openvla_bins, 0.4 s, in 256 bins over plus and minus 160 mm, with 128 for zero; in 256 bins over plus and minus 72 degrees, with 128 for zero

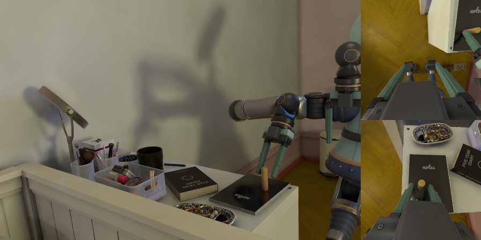R 261 156 951, -35 92 -19, -67 -11 73, 40. L 451 56 852, 9 97 21, -76 -7 65, 80. Camera 440, -9 -97 -21

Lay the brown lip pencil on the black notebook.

121 89 144 129 135 127 127 128 128 128 128 128 128 255
